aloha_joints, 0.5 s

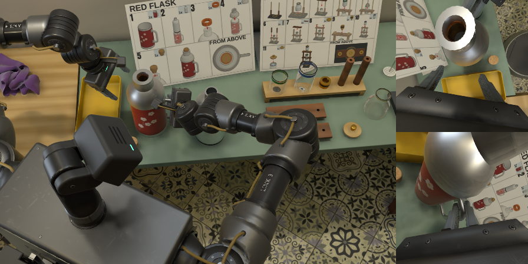R joints 87 8 -109 99 -24 -35 -137, 566 123 146, 50 61 -61, 65 21 73, 14. L joints 99 53 -92 123 -72 -6 -109, 511 266 214, 31 -24 -92, -95 -6 -31, 82. Torso joints 708. Base. Camera -149 -326 1320, 47 23 -85, 44 -90 0
[1.720, 0.925, -1.604, 2.147, -1.255, -0.099, -1.894, 0.75, 1.515, 0.137, -1.898, 1.729, -0.418, -0.605, -2.383, 0.13, 0.708, 0.000, 0.000, 0.000]

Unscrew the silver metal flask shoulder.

[2.137, 0.435, -2.040, 1.765, -1.237, 0.424, -2.508, 0.75, 1.517, 0.132, -1.899, 1.728, -0.422, -0.604, -2.387, 0.00, 0.708, 0.000, 0.000, 0.000]
